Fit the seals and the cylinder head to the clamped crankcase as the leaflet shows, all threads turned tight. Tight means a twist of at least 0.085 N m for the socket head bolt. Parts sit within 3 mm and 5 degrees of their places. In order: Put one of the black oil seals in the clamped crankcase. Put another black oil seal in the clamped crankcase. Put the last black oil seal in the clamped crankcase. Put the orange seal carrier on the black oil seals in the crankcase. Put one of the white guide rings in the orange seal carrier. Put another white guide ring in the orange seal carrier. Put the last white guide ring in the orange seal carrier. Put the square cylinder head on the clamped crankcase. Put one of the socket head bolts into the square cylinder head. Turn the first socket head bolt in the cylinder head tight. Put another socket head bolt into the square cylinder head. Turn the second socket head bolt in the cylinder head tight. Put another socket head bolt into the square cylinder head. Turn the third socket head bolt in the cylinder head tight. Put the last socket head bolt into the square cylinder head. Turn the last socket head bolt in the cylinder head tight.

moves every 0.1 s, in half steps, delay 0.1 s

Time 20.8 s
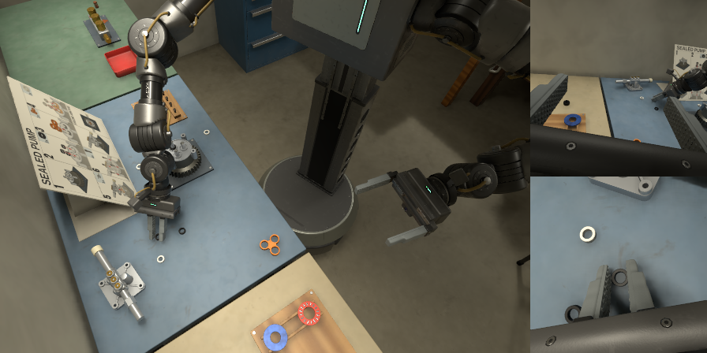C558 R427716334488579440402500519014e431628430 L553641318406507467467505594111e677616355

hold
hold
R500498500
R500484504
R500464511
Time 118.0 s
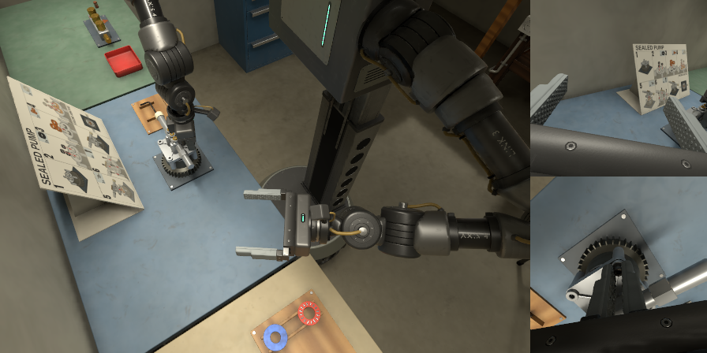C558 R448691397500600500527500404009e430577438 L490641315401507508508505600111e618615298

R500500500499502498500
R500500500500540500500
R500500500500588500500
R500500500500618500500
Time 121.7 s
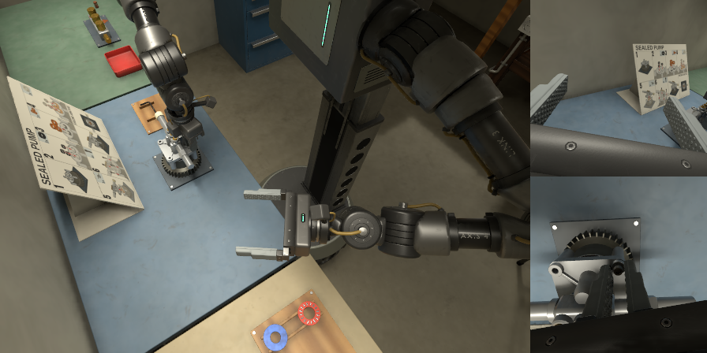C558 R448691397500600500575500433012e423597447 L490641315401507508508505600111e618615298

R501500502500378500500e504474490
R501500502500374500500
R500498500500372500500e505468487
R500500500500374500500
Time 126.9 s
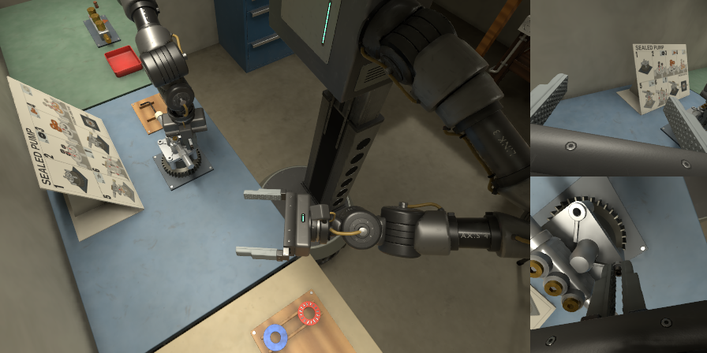C558 R448691397500600500600500501009e424597447 L490641315401507508508505600111e618615299

R500498500500626500500e499500503
R500498500500608500500
R500498500500562500500e499496503
hold
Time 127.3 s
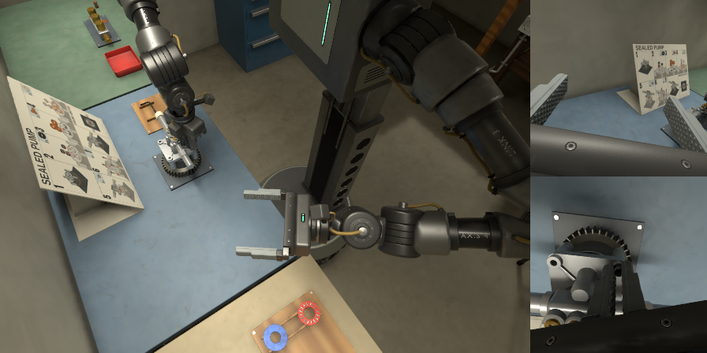C558 R448691397500600500570500429009e423598447 L490641315401507508508505600111e618615299

hold
hold
R500496500500500500510
R500496500500500500504
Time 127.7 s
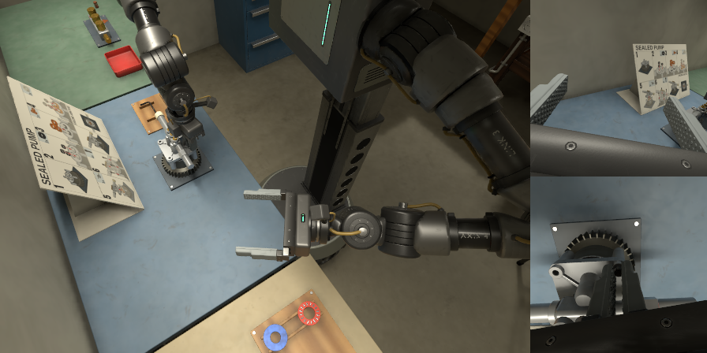C558 R448691397500600500568500426009e423598447 L490641315401507508508505600111e618615299

R500496500500482500500
R500498500500436500500
R500500500500394500500
R500500500500376500500e504472490
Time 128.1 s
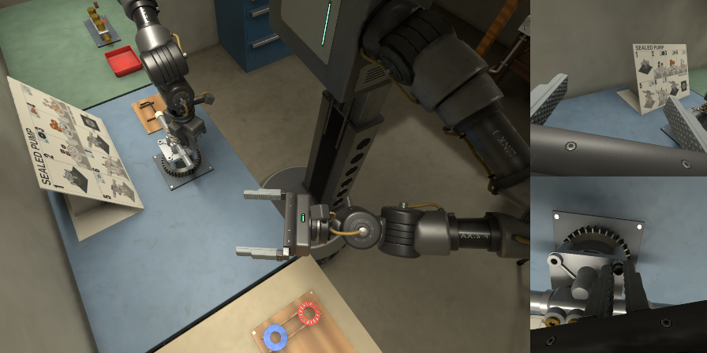C558 R448691397500600500591500458013e424596446 L490641315401507508508505600111e618615299

R501500502500374500500
R501500502500374500500
R500500500500372500500e506472489
R500500500500372500500
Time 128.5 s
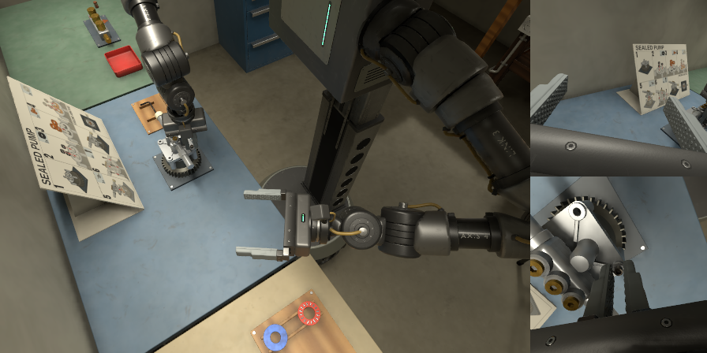C558 R448691397500600500590500544013e425590444 L490641315401507508508505600111e618615298

R500500500500372500500e509466485
R500500500500374500500
R500498500500374500500
R501500502500372500500
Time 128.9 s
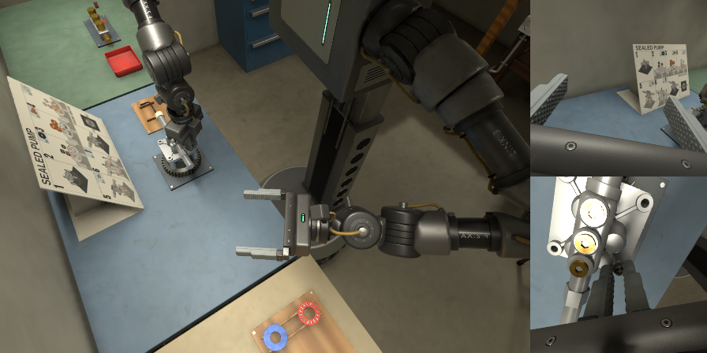C558 R448691397500600500521500598013e427584441 L490642315401507508508505600111e618615299

R500498500500372500500e513466486
R500500500500374500500e509484490
R500500500500374500500
R499500503499374498500e500500500
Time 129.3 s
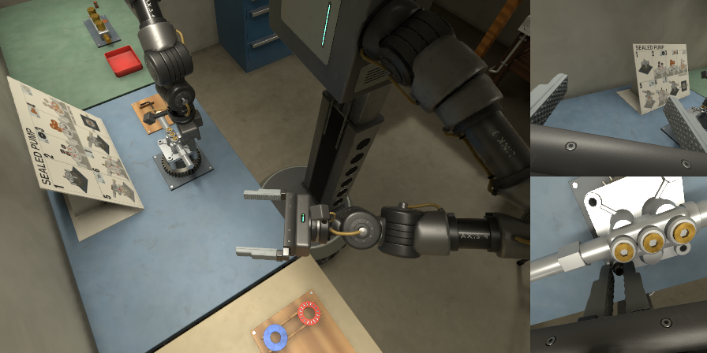C558 R448691397500600500436500577013e429580439 L490641315401507508508505600111e618615299

R499500503499374498500e499500503
R500500500498374501500e496504506
R500500500498374501500
R500498500500374500500e497502503
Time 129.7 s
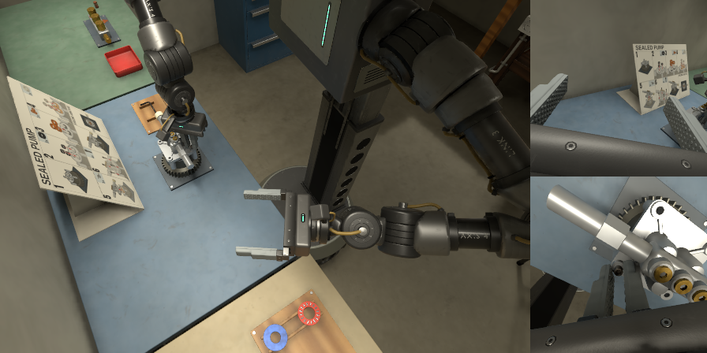C558 R448691397500600500401500510013e428580439 L490641315401507508508505600111e618615298

R500498500500372500500
R500500500500372500500e498504501
R500500500500372500500
R500500500500374500500e500500500
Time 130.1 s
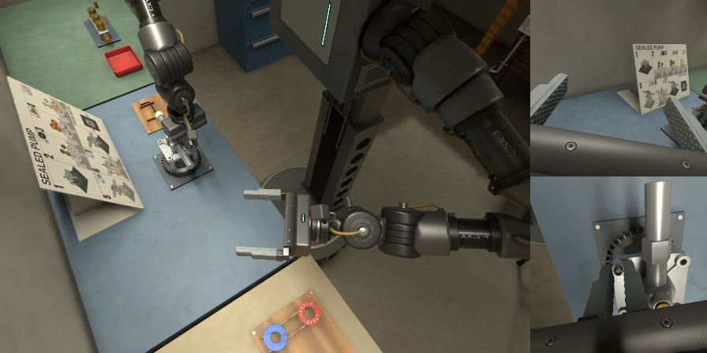C558 R448691397500600500439500421013e429580439 L490641315401507508508505600111e618615299

R500500500500374500500
R501500502500374500500
R500498500500392500487
R501500502500436500500
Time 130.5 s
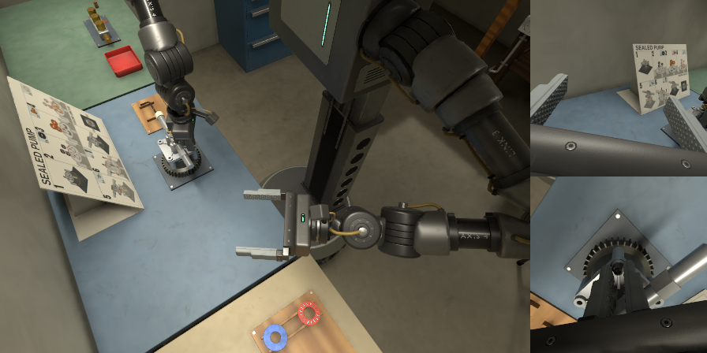C558 R448691397500600500511500401013e430578438 L490641315401507508508505600111e618615298

hold
hold
hold
hold
R500500500500518500500
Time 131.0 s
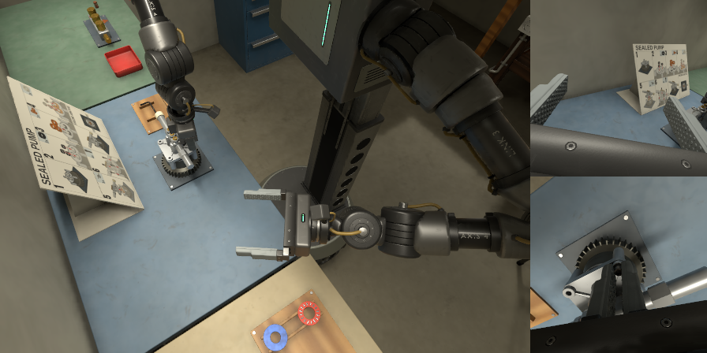C558 R448691397500600500528500404009e431576437 L490641315401507508508505600111e618615298

R500500500500564500500
R500500500500606500500
R500500500500624500500
R500500500500626500500
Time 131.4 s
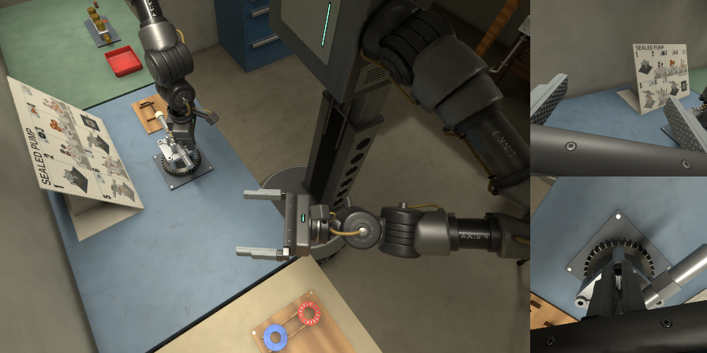C558 R448691397500600500478500402009e428581439 L490641315401507508508505600111e618615298

R500500500500628500500
R500500500500626500500
R500500500500626500500
R500500500500628500500e490524513
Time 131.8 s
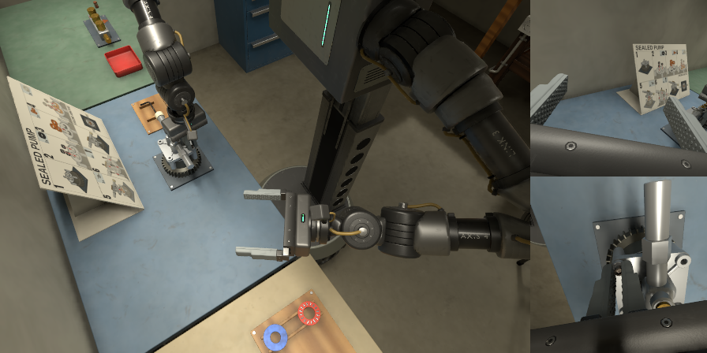C558 R448691397500600500410500456009e426587443 L490641315401507508508505600111e618615298

R500500500500628500500
R500500500500626500500
R500500500500626500500
R500500500500626500500
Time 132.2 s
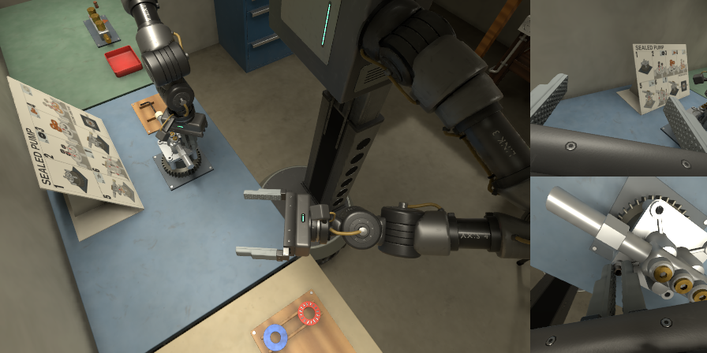C558 R448691397500600500410500543009e424593445 L490642315401507508508505600111e618615298

R500500500500628500500e496520510
R500500500500626500500
R500500500500626500500e498504505
R500500500500626500500
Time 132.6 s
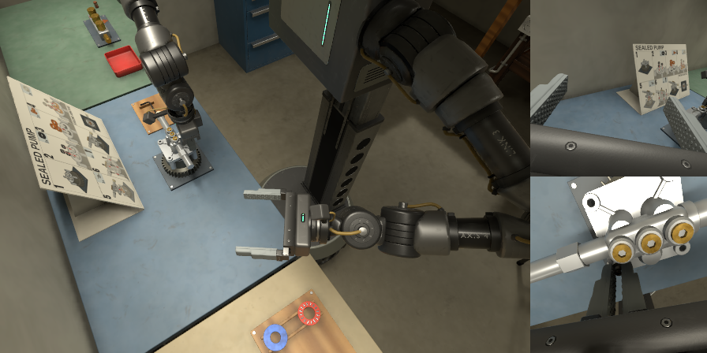C558 R448691397500600500478500597009e423596447 L490641315401507508508505600111e618615298

R500498500500626500500e500494500
R500498500500626500500e500494500
R500498500500626500500e500494500
R500498500502626499500e500498500
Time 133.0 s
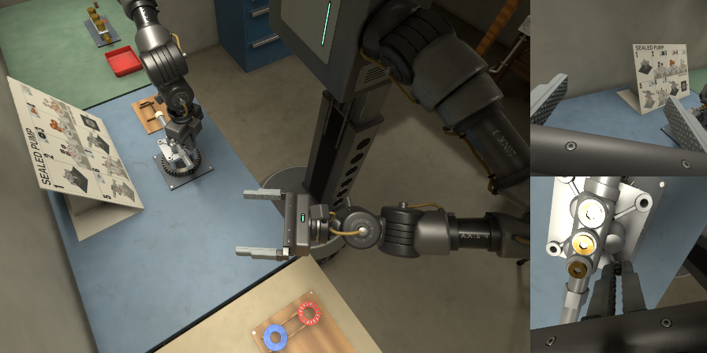C558 R448691397500600500562500579009e423596447 L490642315401507508508505600111e618615299

R500498500502628499500
R500498500500626500500e500498500
R500498500500626500500e501498497
R500498500500628500500
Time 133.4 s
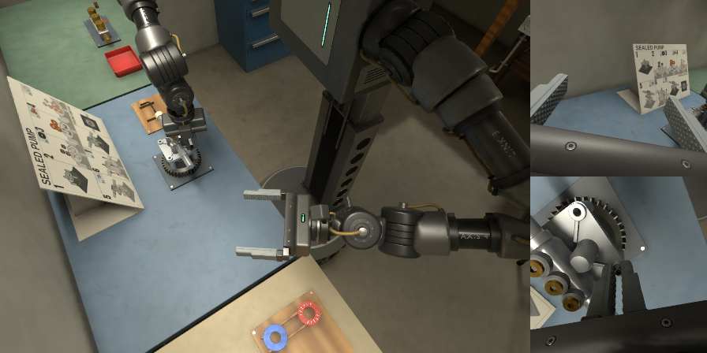C558 R448691397500600500600500502009e424597447 L490641315401507508508505600111e618615299

R500498500500628500500e498518505
R500498500500608500500e500496500
R500498500500562500500
R500498500500522500500
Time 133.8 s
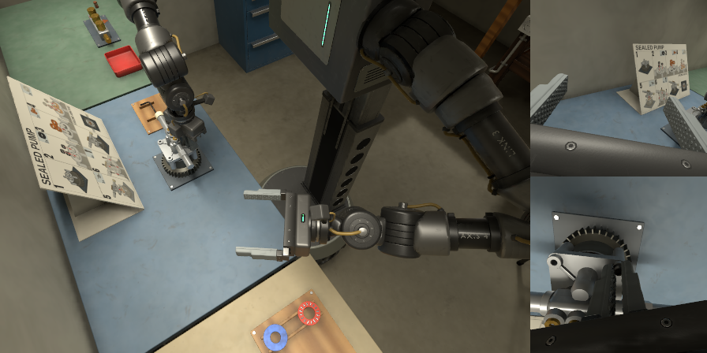C558 R448691397500600500571500429009e423598447 L490641315401507508508505600111e618615299

hold
hold
R500498500500500500510
R500498500500500500504
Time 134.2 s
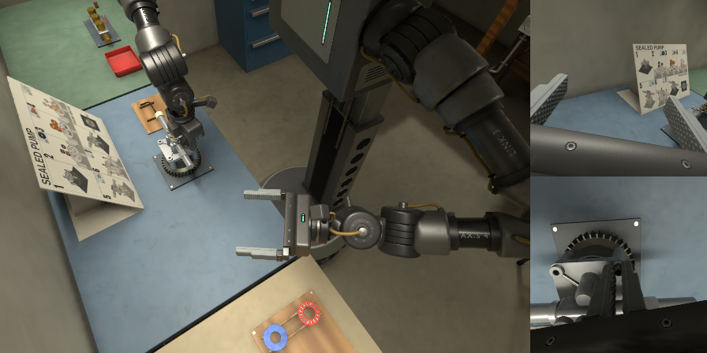C558 R448691397500600500567500426009e423598447 L490641315401507508508505600111e618615299

R500498500500480500500
R500500500500434500500e502482490
R500500500500394500500
R500500500500378500500
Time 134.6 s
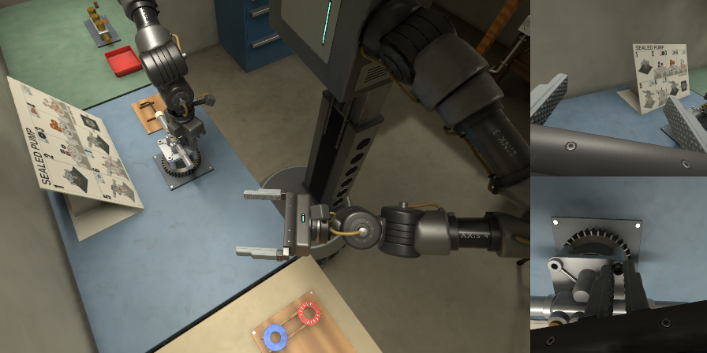C558 R448691397500600500586500449013e424595446 L490642315401507508508505600111e618615298

R500498500500374500500e506472489
R501500502500372500500
R498500501500374500500e504466490
R501500502500374500500
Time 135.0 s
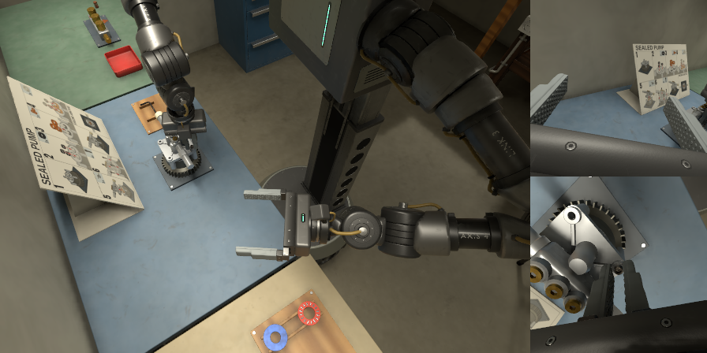C558 R448691397500600500597500524013e425591444 L490641315401507508508505600111e618615298

R500498500500374500500
R501500502500374500500e510474487
R500500500500374500500
R500500500499372498500e512468486
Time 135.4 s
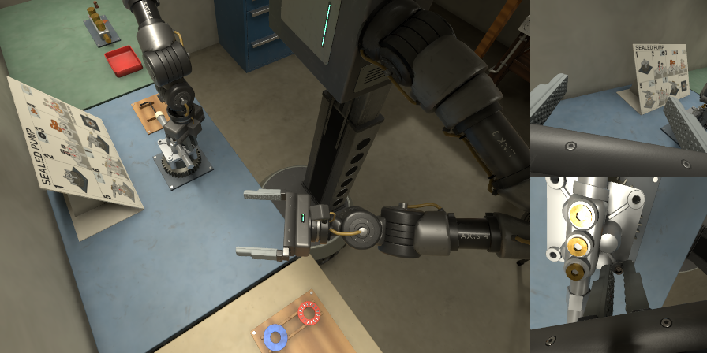C558 R448691397500600500532500595013e427584441 L490642315401507508508505600111e618615298

R500500500499372498500
R500500500498374501500e506488493
R500500500498374501500
R500498500500372500500e497500503
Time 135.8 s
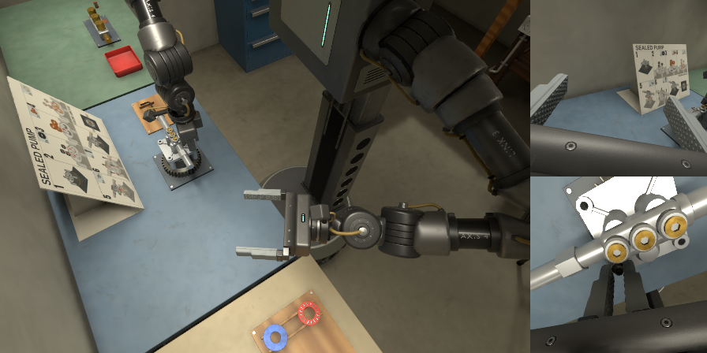C558 R448691397500600500446500584013e429580439 L490641315401507508508505600111e618615298

R498498501500374500500
R500500500500374500500e497504503
R501500502500372500500
R500500500500374500500e497502503
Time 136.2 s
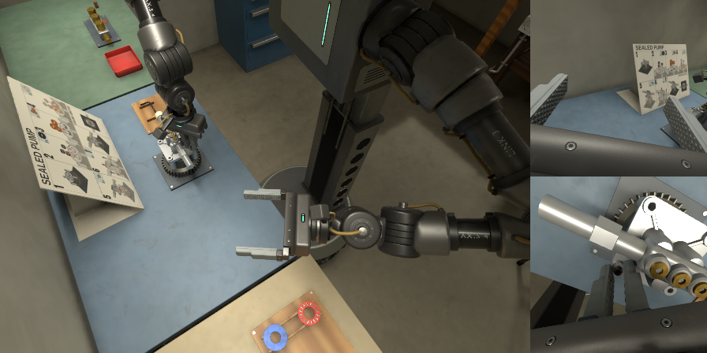C558 R448691397500600500401500510013e429580439 L490642315401507508508505600111e618615298

R500500500500374500500e497500503
R500500500500372500500e497504503
R501500502500372500500
R500500500500372500500e500498500
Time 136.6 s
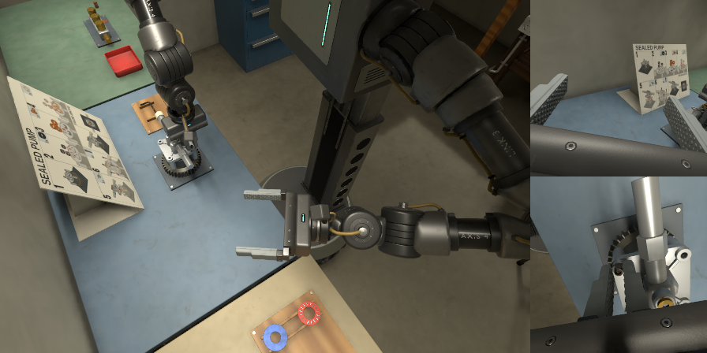C558 R448691397500600500430500428013e429580439 L490642315401507508508505600111e618615298

R500500500500374500500
R500500500500372500500
R500498500500392500487
R501500502500438500500
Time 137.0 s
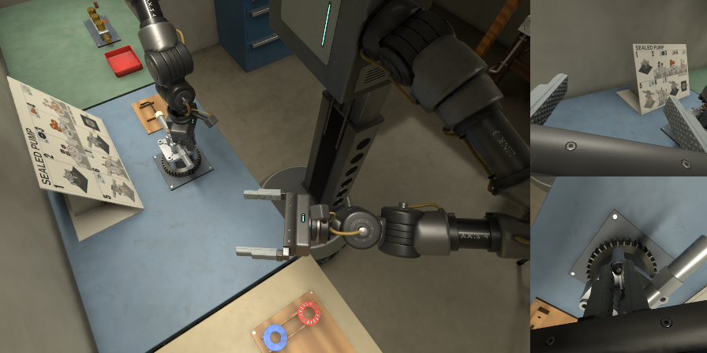C558 R448691397500600500512500401013e430577437 L490641315401507508508505600111e618615298

hold
hold
R500500500500518500500
R500500500500564500500
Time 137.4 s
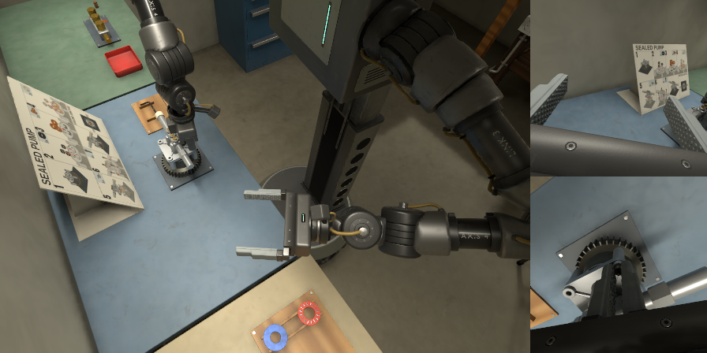C558 R448691397500600500528500404008e431576437 L490641315401507508508505600111e618615298

R500500500500606500500
R500500500499624498500
R500500500499626498500
R500500500500628500500e488526514
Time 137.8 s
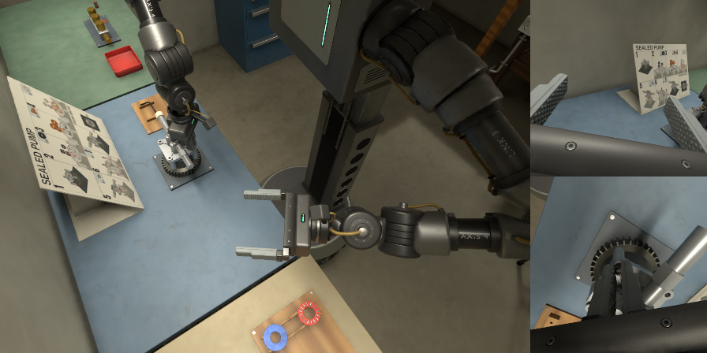C558 R448691397500600500457500409008e427582441 L490641315401507508508505600111e618615298

R500500500500628500500
R500500500500626500500
R500500500500628500500
R500500500500626500500
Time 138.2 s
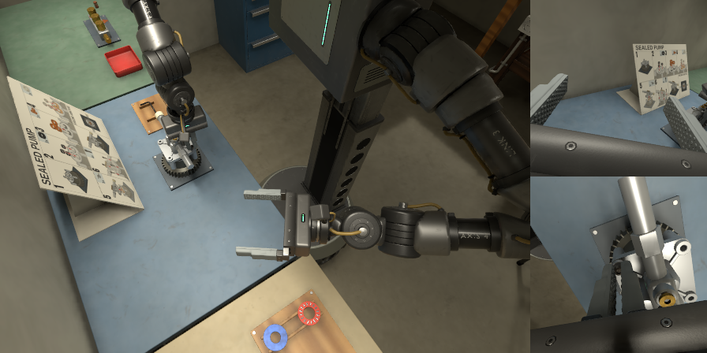C558 R448691397500600500406500467008e426586443 L490642315401507508508505600111e618615298

R500500500500626500500e493524509
R500500500500626500500
R500500500500628500500
R500500500500628500500
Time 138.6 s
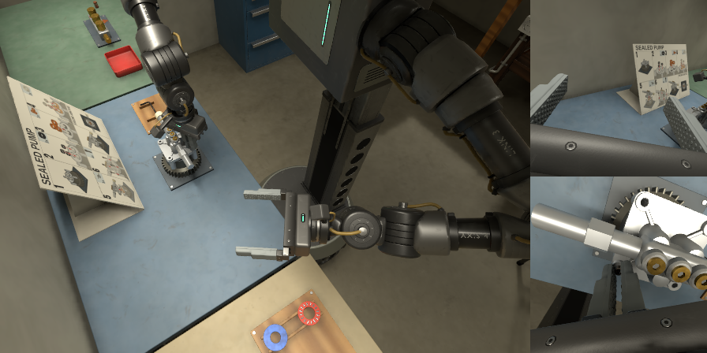C558 R448691397500600500421500562008e424594446 L490641315401507508508505600111e618615298

R500500500500628500500
R500500500500626500500e500504500
R500500500500626500500e500496500
R500500500500626500500e500496500
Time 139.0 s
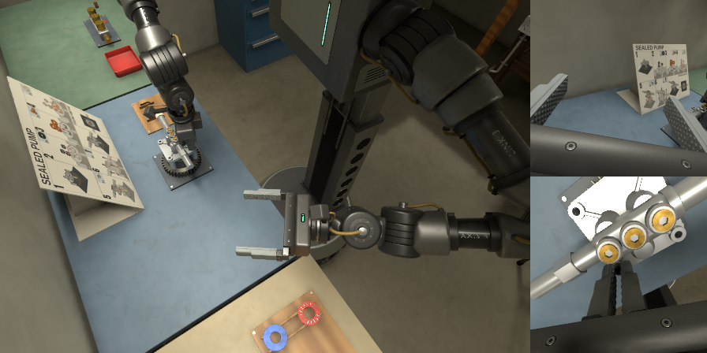C558 R448691397500600500499500600008e424596447 L490641315401507508508505600111e618615298

R500500500500628500500e500498500
R500500500500628500500e500502500
R500500500500626500500e500496500
R500500500500626500500
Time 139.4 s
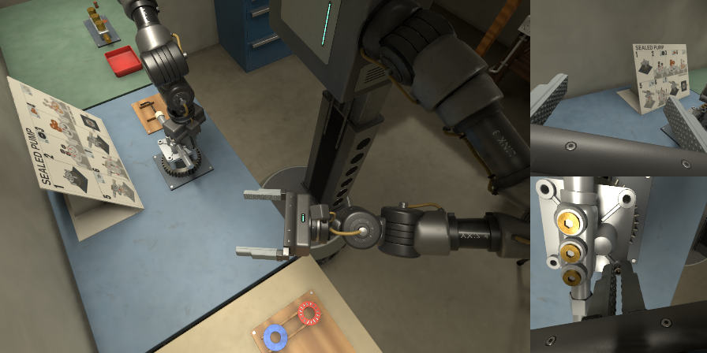C558 R448691397500600500570500571008e424596447 L490642315401507508508505600111e618615298

R500500500500628500500e500502500
R500500500500628500500e501498497
R500498500500626500500
R500498500500626500500
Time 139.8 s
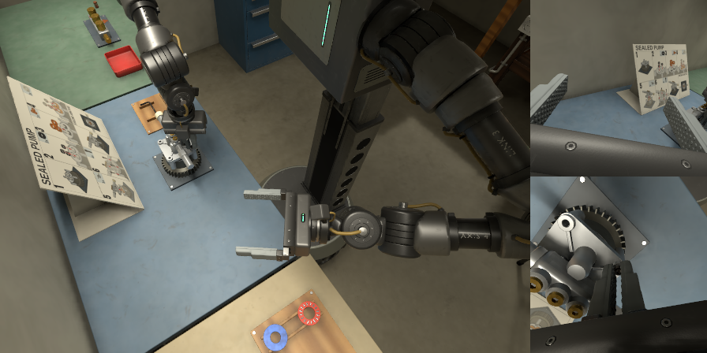C558 R448691397500600500598500479008e424597447 L490641315401507508508505600111e618615298

R500498500499608498500e497518508
R500498500499564498500
R500498500500522500500
hold
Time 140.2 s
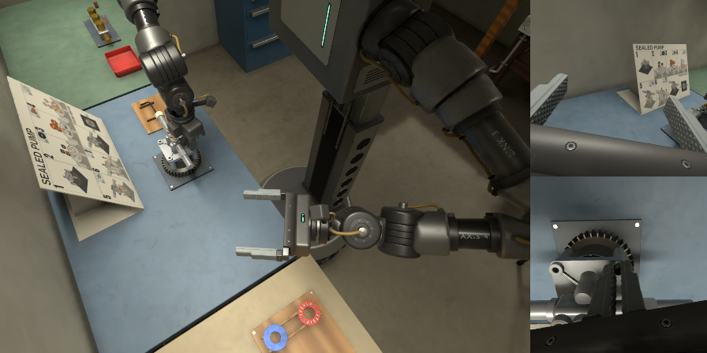C558 R448691397500600500568500426008e423600448 L490641315401507508508505600111e617615298

hold
R500498500500500500510
R500498500500500500505
hold
hold
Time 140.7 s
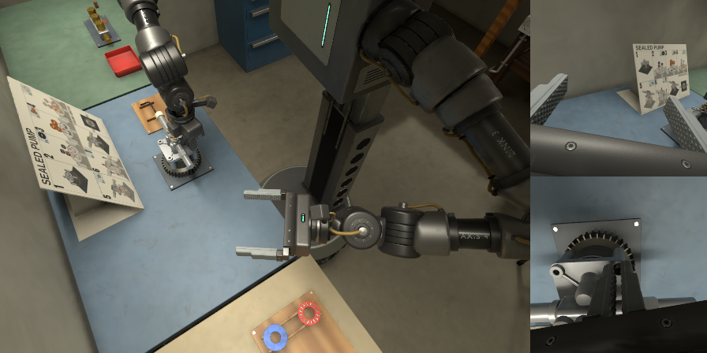C558 R448691397500600500567500426016e423600448 L490641315401507508508505600111e617615298

hold
hold
R500500500500496500500
R500500500500462500500
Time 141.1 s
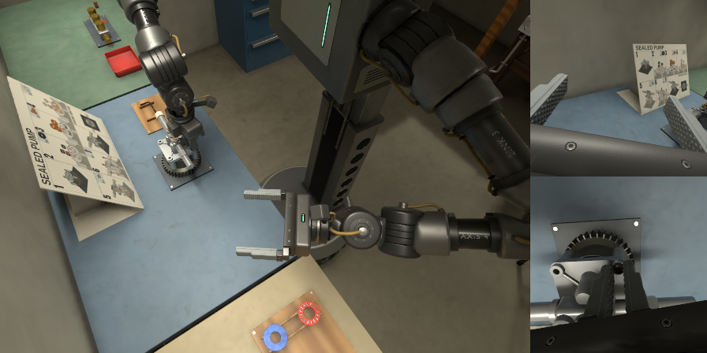C558 R448691397500600500568500427013e423600448 L490641315401507508508505600111e617615298

R500500500500418500500
R500500500500392500500
R500500500498384501500e501474497
R500500500498382501500
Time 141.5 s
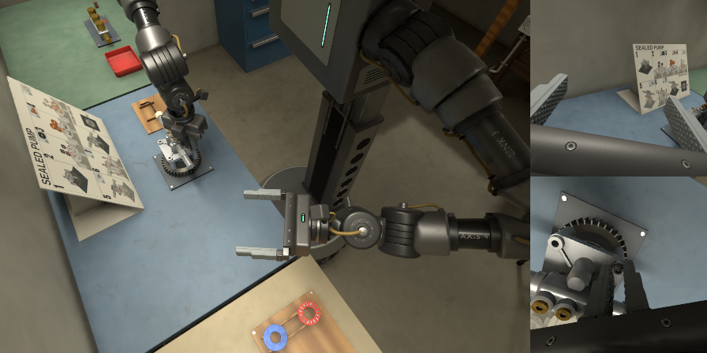C558 R448691397500600500597500475013e424598447 L490641315401507508508505600111e617615298

R501500502500380500500
R500500500500382500500e506472489
R498500501500382500500
R498498501500382500500
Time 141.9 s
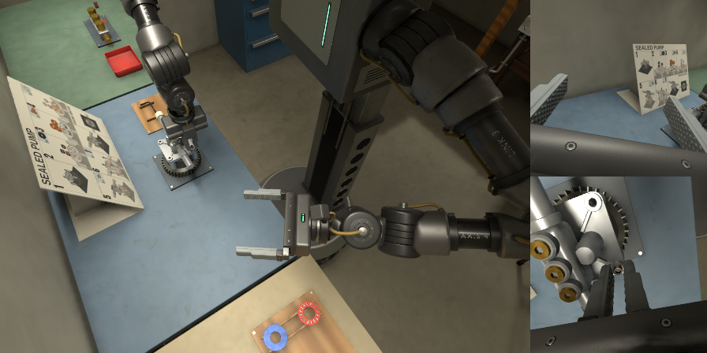C558 R448691397500600500578500563013e425591445 L490641315401507508508505600111e618615298

R501500502500382500500
R500498500500382500500e511472485
R500500500500382500500
R500500500500382500500
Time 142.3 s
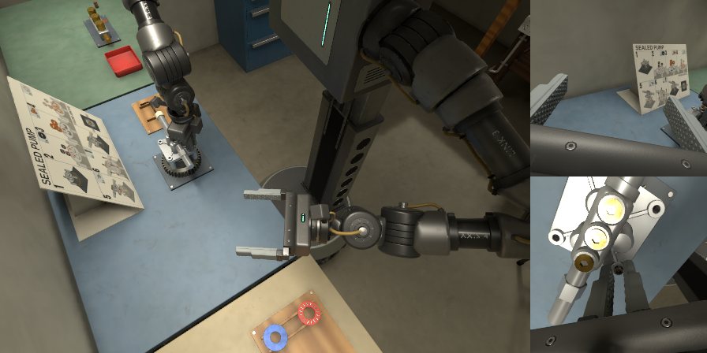C558 R448691397500600500505500600013e426585442 L490641315401507508508505600111e618615298

R500500500500384500500e513472484
R500498500500384500500
R501498502500382500500
R501500502500382500500e503492497
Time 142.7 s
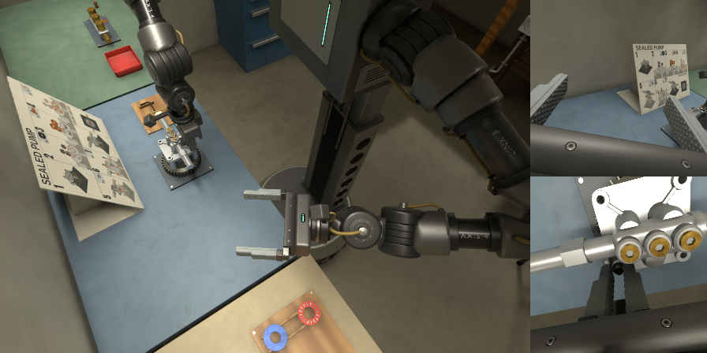C558 R448691397500600500430500571013e429580439 L490641315401507508508505600111e618615298

R498500501500384500500
R498500501499384498500e497506503
R500500500499382498500
R500500500499382498500e497504503
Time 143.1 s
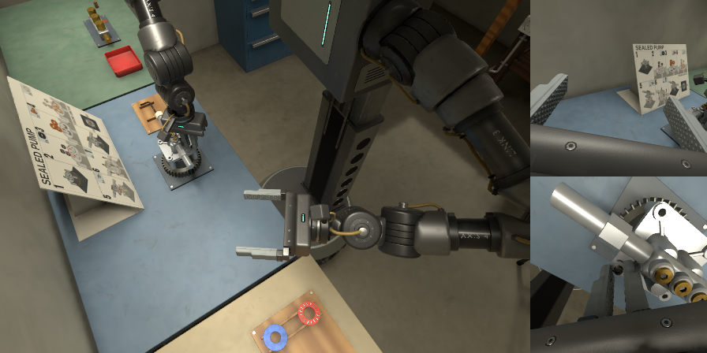C558 R448691397500600500400500496013e429580439 L490641315401507508508505600111e618615299

R500500500500382500500
R500500500498382501500e496504506
R500500500498380501500
R501500502500382500500e497506503
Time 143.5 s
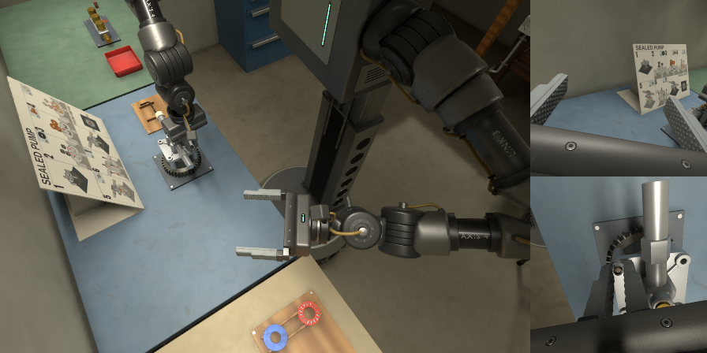C558 R448691397500600500436500423013e429580439 L490642315401507508508505600111e617615298

R501498502500386500487
R500500500500420500500
R500500500500462500500
hold
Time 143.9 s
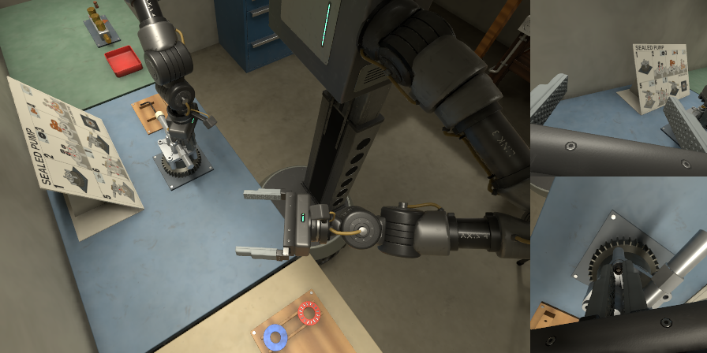C558 R448691397500600500487500401008e429579439 L490641315401507508508505600111e617615298

R500500500500504500500
R500500500500540500500
R500500500500586500500
R500500500500616500500
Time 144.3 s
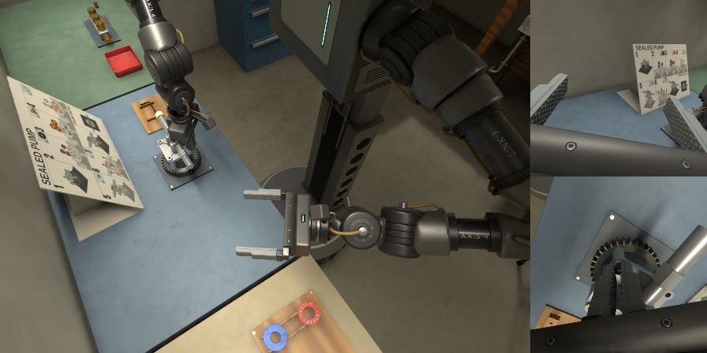C558 R448691397500600500460500408008e428581440 L490641315401507508508505600111e617615298

R500500500500624500500
R500500500500624500500
R500500500500624500500
R500498500500624500500
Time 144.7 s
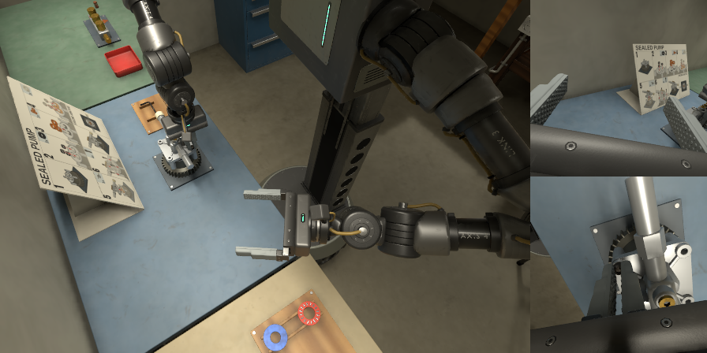C558 R448691397500600500404500472008e426587443 L490641315401507508508505600111e617615298

R500498500500624500500e492524512
R500498500500624500500
R500498500500624500500
R500498500500624500500
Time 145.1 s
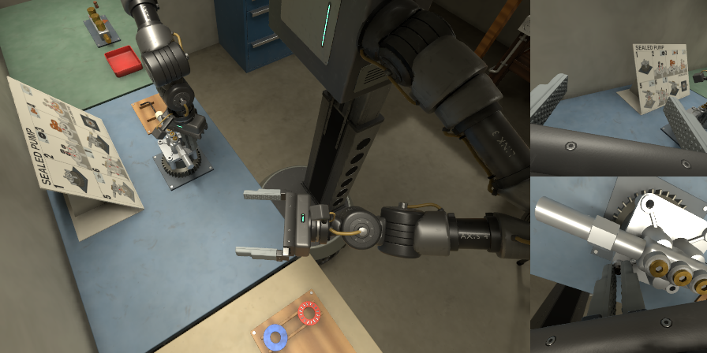C558 R448691397500600500417500555008e424593445 L490641315401507508508505600111e617615298

R500498500500624500500e496520510
R500498500500624500500
R500498500500624500500e499502503
R500498500500626500500
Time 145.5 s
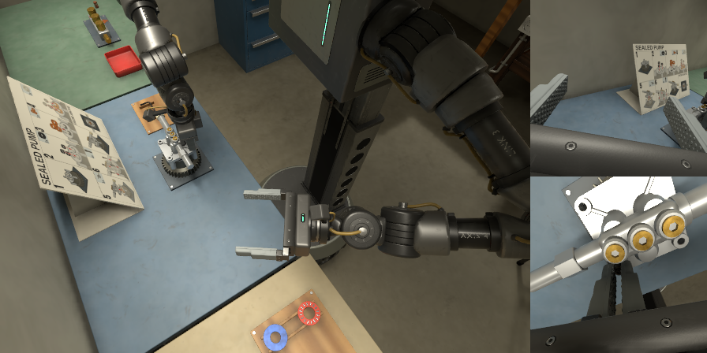C558 R448691397500600500489500599009e423597447 L490641315401507508508505600111e618615299

R500498500500626500500e500494500
R502500499500626500500e500496500
R502500499500624500500e500496500
R502500499500622500500e500498500
